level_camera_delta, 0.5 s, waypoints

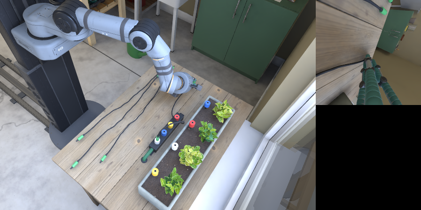R 232 944 809, 50 64 58, -45 -38 81, 15. Base. Camera 973, 4 82 57, 100 -5 0

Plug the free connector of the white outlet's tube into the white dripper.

R476397449463476532485 B500500500
